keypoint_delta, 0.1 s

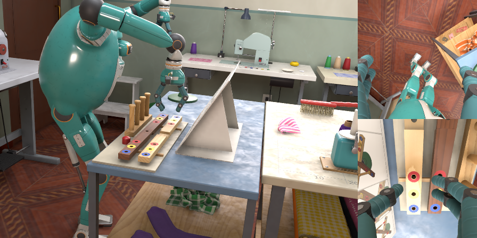R -4 405 1377, -1 100 0, -99 -1 16, 43, tips 0 -30 145, 12 30 147, -12 30 147. L -76 248 2231, 0 100 1, 64 1 -77, 126, tips 0 75 145, 12 -74 147, -12 -74 147. Base. Camera 1325, 2 31 95, 100 -7 0

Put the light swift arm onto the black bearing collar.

R495514456503500496496500506t500500500i500500500m500500500 L500500500 B500500500
